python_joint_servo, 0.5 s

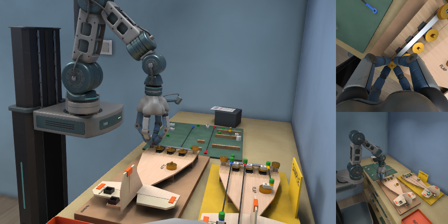R joints 54 -62 4 138 0 39 98, 414 -100 883, 0 0 -100, -1 -100 0, 17, tips 0 -18 157, 18 0 157, 0 19 157, -18 0 157. Torso joints 576. Base. Camera 848 -1126 1254, -34 91 -24, 93 35 4
arm.servo_j([0.950, -1.083, 0.070, 2.401, -0.002, 0.674, 1.718])
arm.gripper.move(0.017)
arm.move_thumb(0.000, -0.018, 0.157)
arm.move_index(0.018, 0.000, 0.157)
arm.move_middle(0.000, 0.019, 0.157)
arm.move_ring(-0.018, 0.000, 0.157)
torso.move(0.576)
base.move(0.000, 0.000, 0.000)

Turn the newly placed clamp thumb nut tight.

arm.servo_j([0.860, -0.954, 0.023, 2.455, -0.006, 0.664, 2.779])
arm.gripper.move(0.002)
arm.move_thumb(0.000, -0.009, 0.153)
arm.move_index(0.007, 0.000, 0.151)
arm.move_middle(0.000, 0.006, 0.151)
arm.move_ring(-0.007, 0.000, 0.151)
base.move(0.000, 0.000, -0.001)
